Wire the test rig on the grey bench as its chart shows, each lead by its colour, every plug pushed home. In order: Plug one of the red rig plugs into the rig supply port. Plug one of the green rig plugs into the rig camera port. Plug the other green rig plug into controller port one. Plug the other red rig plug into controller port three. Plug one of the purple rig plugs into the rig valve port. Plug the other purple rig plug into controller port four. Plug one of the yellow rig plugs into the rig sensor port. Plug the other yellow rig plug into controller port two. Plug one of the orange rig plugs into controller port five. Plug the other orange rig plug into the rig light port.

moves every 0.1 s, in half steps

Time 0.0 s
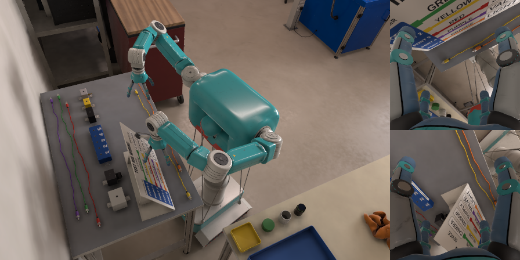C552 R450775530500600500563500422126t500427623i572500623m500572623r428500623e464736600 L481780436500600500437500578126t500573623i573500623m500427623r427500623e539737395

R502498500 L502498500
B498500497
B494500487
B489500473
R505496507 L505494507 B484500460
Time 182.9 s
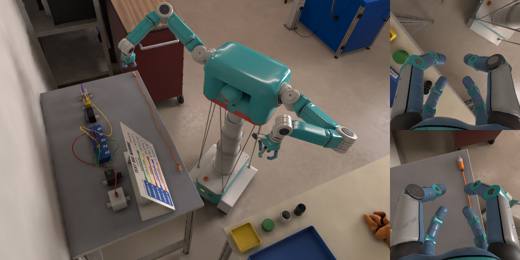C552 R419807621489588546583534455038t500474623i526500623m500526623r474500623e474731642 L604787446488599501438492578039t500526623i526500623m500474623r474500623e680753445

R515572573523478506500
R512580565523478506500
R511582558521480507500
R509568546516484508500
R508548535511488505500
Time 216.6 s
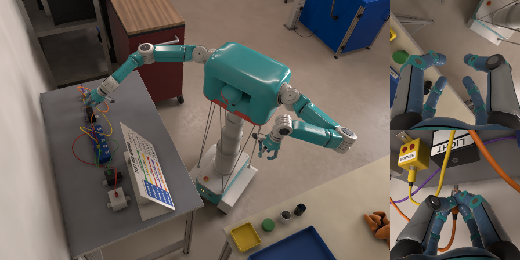C552 R371820543431572498451452427003t500499620i506500623m500516622r486500622e450774603 L604787446488599501438492578039t500526623i526500623m500474623r474500623e680753445

Rm501470479r529501479
Rm501470479r529501479
Rm501470479r529501479
Rm501470479r529501479
Rm501470479r529501479
Rm501470479r529501479
Rm501470479r529501479
R504506502502500501500m501470479r529501479
R508522502506500501500m501470479r529501479
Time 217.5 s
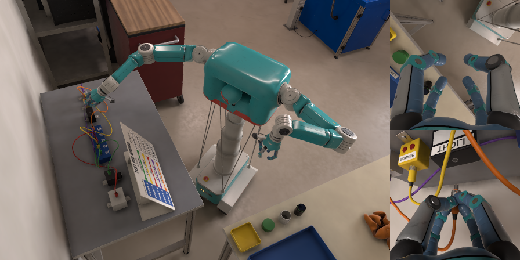C552 R371820543431572498451452427003t500499620i506500623m500516622r486500622e450774603 L604787446488599501438492578039t500526623i526500623m500474623r474500623e680753445

R510532502508500502500m501470479r529501479
R506532501506500501500m501470479r529501479
R502524501m501470479r529501479
R502516501m501470479r529501479
R501506503m500470478
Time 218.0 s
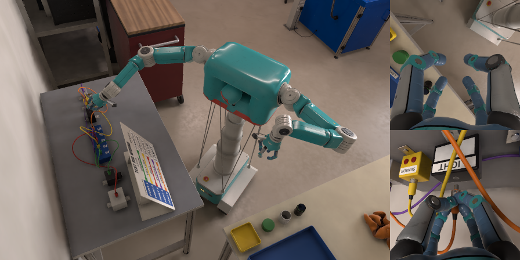C552 R372828543431572501452455425003t500499620i506500623m500516622r486500622e451777601 L604787446488599501438492578039t500526623i526500623m500474623r474500623e680753445

hold
hold
hold
R502502501
R502508501
R501510503
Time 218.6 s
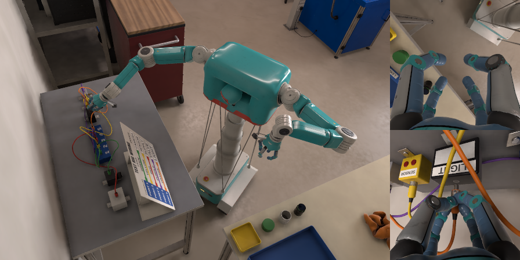C552 R372829543431572501451455425003t500499620i506500623m500516622r486500622e451778601 L604787446488599501438492578039t500526623i526500623m500474623r474500623e680753445

R499506502
R500504500
R503504499
R502504501
R502504501
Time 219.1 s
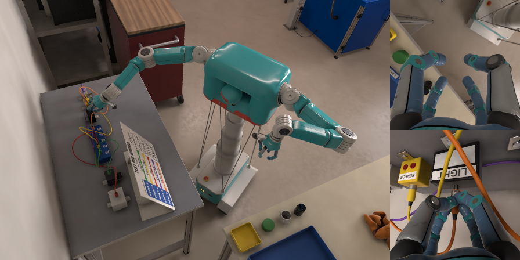C552 R372831543430572501452455425003t500499620i506500623m500516622r486500622e451779601 L604787446488599501438492578039t500526623i526500623m500474623r474500623e680753445

R502504501500500500500t500520484i465500467m500466474r533500474
Rt500522481i462500463m500464470r535500470
Rt500524478i460500457m500461465r538500465
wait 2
R500496500
R499492502
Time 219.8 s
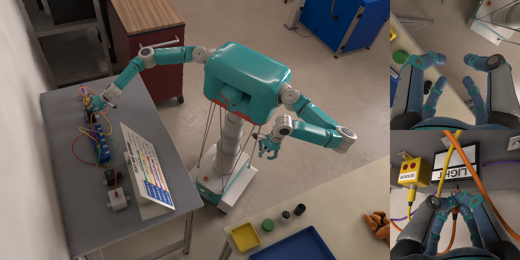C552 R372831543430572501452455425003t500499620i506500623m500515622r486500622e451779601 L604787446488599501438492578039t500526623i526500623m500474623r474500623e680753445

R497490501t500522481i462500462m500463469r536500469
Rt500517487i467500472m500469478r530500478
R500498500i468500473r529500479
R500502500
R499504502m500470478
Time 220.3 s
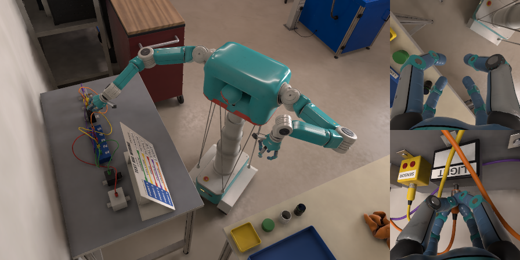C552 R372831543431572501452455425003t500499620i506500623m500516623r486500622e451779601 L604787446488599501438492578039t500526623i526500623m500474623r474500623e680753445

R501504503
R502504501
R502506501
Rt500518485i466500470m500468476r531500476
Rt500521483i464500465m500465472r534500472
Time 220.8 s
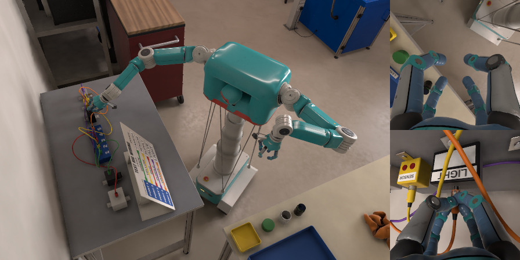C552 R372832543430572501452454425003t500499620i506500623m500516622r486500622e451780600 L604787446488599501438492578039t500526623i526500623m500474623r474500623e680753445

Rt500523479i461500459m500462467r537500467
Rt500524478i460500457m500461465r538500465
hold
R500506500500500500500
R500510500
R502514501
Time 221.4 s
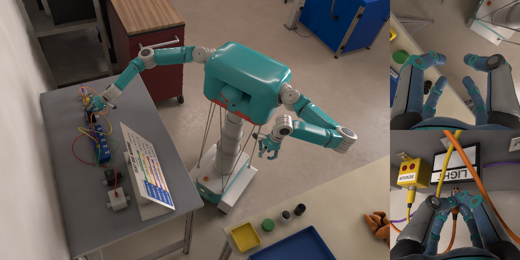C552 R372832543430571502452454425003t500499620i506500623m500516622r486500622e451780600 L604787446488599501438492578039t500526623i526500623m500474623r474500623e680753445

R501516503
R499518502
R500520500
R500520500
hold
R499514502
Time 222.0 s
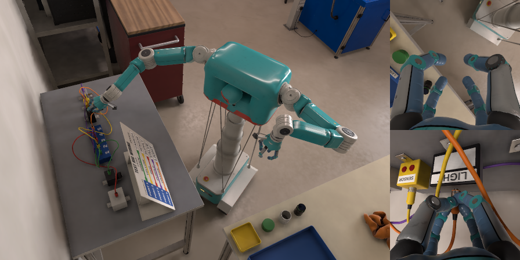C552 R372833543429571501452454425003t500499620i506500623m500516622r486500622e451781600 L605787446488599501438492578039t500526623i526500623m500474623r474500623e680753445

R499508502
hold
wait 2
R502506501
R504504500
R504502500
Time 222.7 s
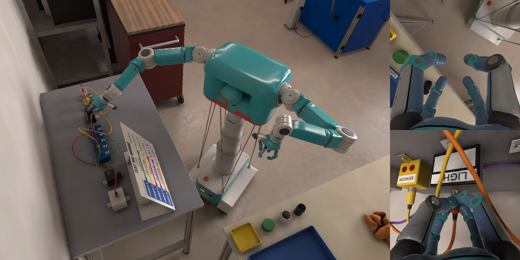C552 R372833543430571502452454425003t500499620i506500623m500516622r486500622e451780600 L604787446488599501438492578039t500526623i526500623m500474623r474500623e680753445

hold
R504508500
R504514500
R504518500
R503522499
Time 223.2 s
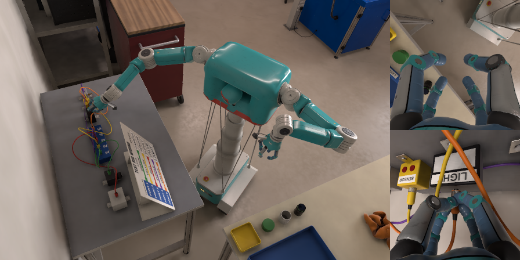C552 R372833543429571501452454425003t500499620i506500623m500516622r486500622e451781600 L604787446488599501438492578039t500526623i526500623m500474623r474500623e680753445

R502526501
R502528501
hold
R504520500
R504512500
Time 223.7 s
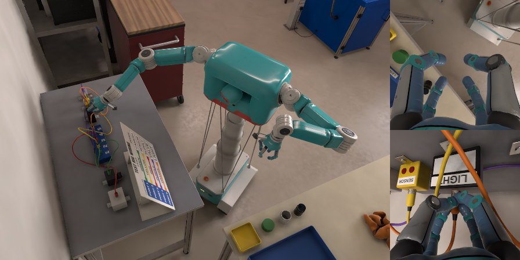C552 R372834543429570501452453425003t500500620i506500623m500516622r486500622e451781600 L605787446488599501438492578039t500526623i526500623m500474623r474500623e680753445

R504502500
hold
R504502500
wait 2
R503498499500500500500t500520482i464500463m500464469r535500470
R500496500t500504494i482500484m500479486r520500486
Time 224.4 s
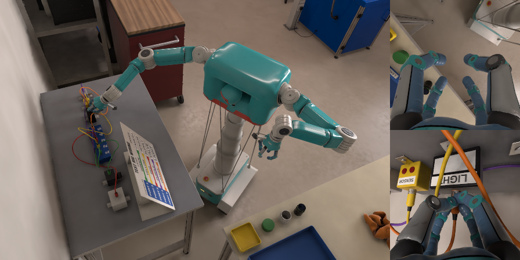C552 R372834543430571502452454425003t500499620i506500623m500516622r486500622e451781600 L604787446488599501438492578039t500526623i526500623m500474623r474500623e680753445

Rt500483502i509500498m500501498r497500499
R502496501t500476503i520500500m500510501r488500501
Rt500478504m500511501r487500501
R504490502m500511501r488500501
R517478501i506500501m500504501r495500501e497482512
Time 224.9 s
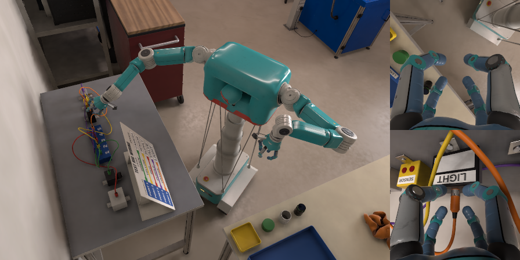C552 R373833543430571502452454425038t500475623i524500623m500527623r473500623e451781601 L604787446488599501438492578039t500526623i526500623m500474623r474500623e680753445

R535462501r500500501
R555440499497500501500r502500500
R567422498
R555406499496502498500m500499499
R539398501498502495500
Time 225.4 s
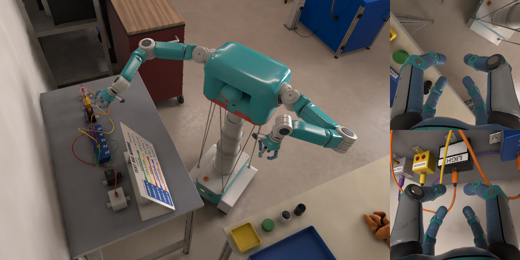C552 R386814543430571500452453426038t500474623i525500623m500526623r474500623e451770609 L604787446488599501438492578039t500526623i526500623m500474623r474500623e680753445

R524392505499500488500
R518388508498500481500
R521388516498502477500
R527392522498502475500
R534398527498502475500
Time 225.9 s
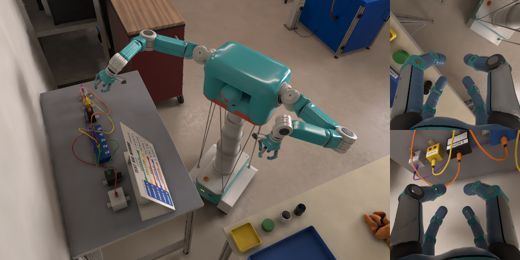C552 R393785547444583500443462427038t500474623i525500623m500526623r474500623e452757612 L604787446488599501438492578039t500526623i526500623m500474623r474500623e680753445

R538406531498500475500e508452510
R537424530499500479500e508464512
R528446524500502487500e507476510
R516474514e504488506
hold
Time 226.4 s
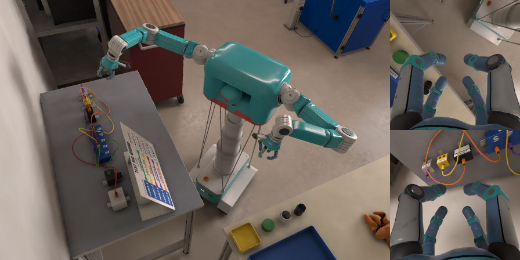C552 R401771552455589499439469427038t500474623i525500623m500526623r474500623e453749615 L604787446488599501438492578039t500526623i526500623m500474623r474500623e680753445

hold
hold
hold
hold
hold
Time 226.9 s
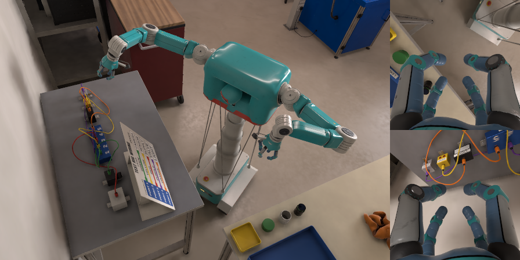C552 R401772552455589499439469427038t500474623i525500623m500526623r474500623e453749615 L604787446488599501438492578039t500526623i526500623m500474623r474500623e680753445

hold
hold
hold
hold
hold
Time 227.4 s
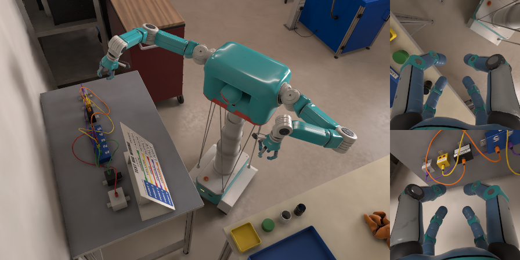C552 R401772552455589499439469427038t500474623i525500623m500526623r474500623e453749615 L604787446488599501438492578039t500526623i526500623m500474623r474500623e680753445

done
